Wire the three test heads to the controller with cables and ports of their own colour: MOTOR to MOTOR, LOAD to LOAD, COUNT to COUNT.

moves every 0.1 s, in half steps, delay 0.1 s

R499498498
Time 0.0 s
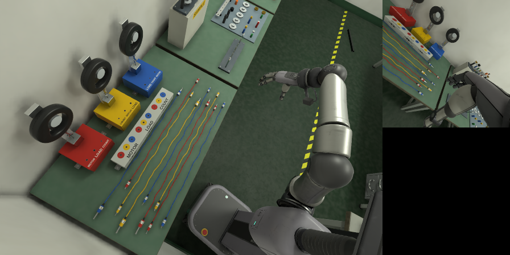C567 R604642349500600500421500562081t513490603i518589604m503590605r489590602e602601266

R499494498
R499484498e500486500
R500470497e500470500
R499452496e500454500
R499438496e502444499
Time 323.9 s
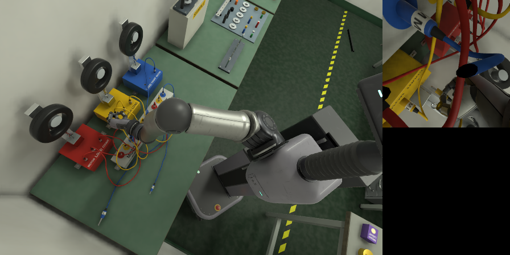C567 R449692338465531589406494465000t514528591i516544593m506538552r491537546e507607299

hold
hold
R502512500500500498500
R504526500
R504536500500500496500
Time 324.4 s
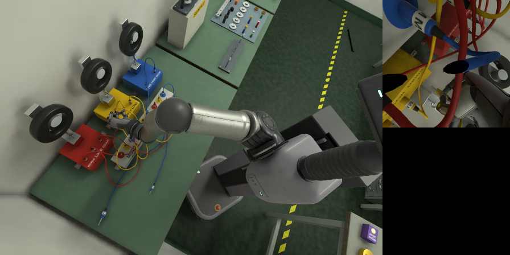C567 R450693338465531589406495465000t514528591i516544592m506538552r491537546e508607299

R504536500500500496500
R502526500
hold
hold
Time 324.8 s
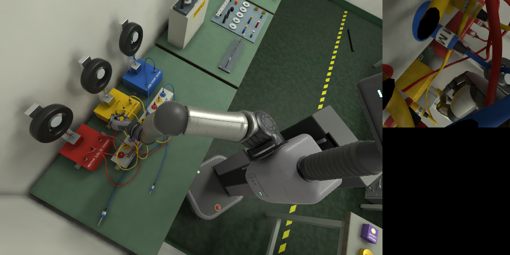C567 R450698338466531589406497465000t514528591i516544592m506538552r491537546e506611298

hold
R502498498
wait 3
R502496498
hold
hold
R502500498498500496500
R500506498496498494500
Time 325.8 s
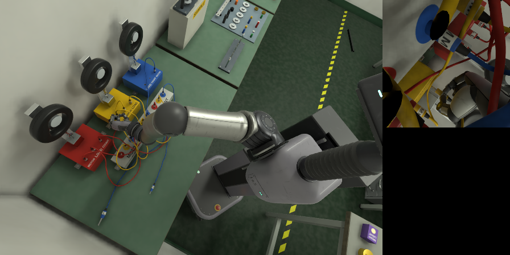C567 R450699338466532589406497465000t514528591i516544592m506538552r491537546e506612298

R500510498
R502512500498500496500
hold
R502504498
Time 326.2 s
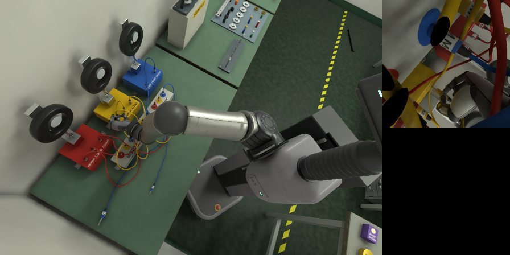C567 R450700338466534588406499465000t514528591i516544592m506538552r491537546e506612299

Rt502515492i503485489m500500501r500500501
Rt503517490i504483487
Rt503520488i504481485
R502502500t504522486i505480482
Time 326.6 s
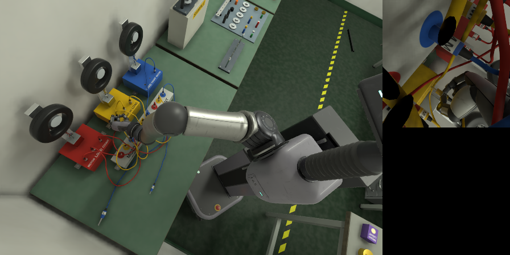C567 R450700338467534588406499465000t513529591i516545592m506538552r491537546e506612299

Rt505523484i506478480
Rt505524483i506477479
R502496500
R502490500
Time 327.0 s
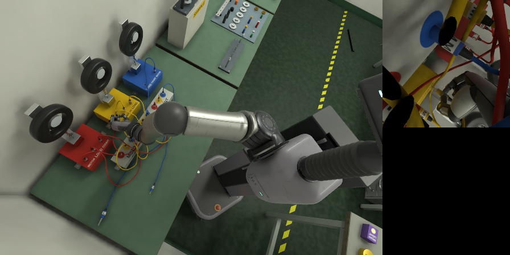C567 R450700338467534588406499465000t513529591i516545593m506538553r491537547e506612299

R500490502
R500494502t504522485i505479481
R500500500t503518489i504482485m500500499r500500499
R500506500t502513492i503486489
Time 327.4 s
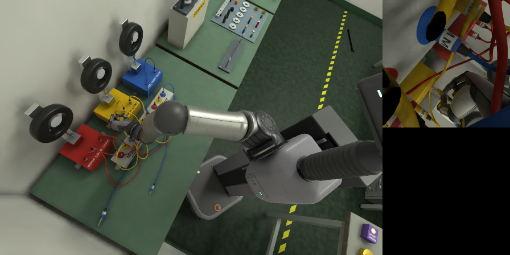C567 R450700338467534588406499465000t513529591i516544593m506538553r491537547e506611299

Rt503512494i503487491
R502504500
Rm500500501r500500501
hold
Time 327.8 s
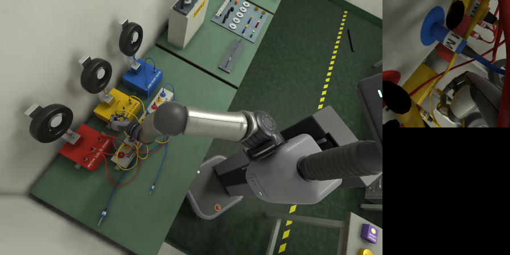C567 R449701338467534588406499465000t514528591i516544593m506538552r491537546e506612299

hold
hold
R504506498490500496500
R506514498480500492500t502514492i503486490
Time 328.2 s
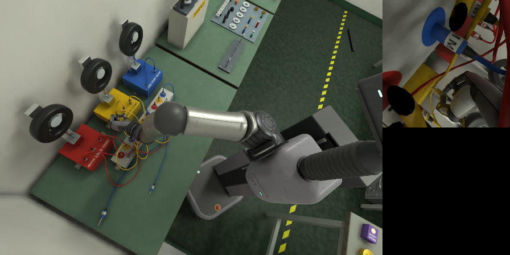C567 R449701338467534588406499465000t514528591i516544593m506538552r491537547e506613299

R508520498474500490500
R508524500476500492500t502516491i504485488
R508528502t503519489i505482485
R508530502t504521487i505480482
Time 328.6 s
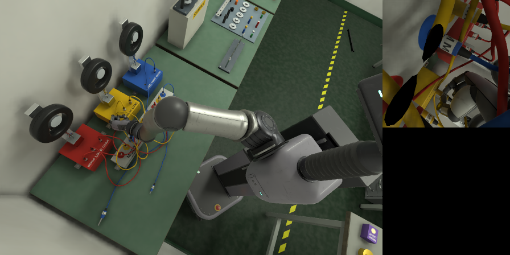C567 R450703338468544584406499465000t513529591i516545593m506538553r491537547e506611302

R508526500t505523485i506478479
Rt506525482i506476477
R506510500t507526480i507474474
R504500498
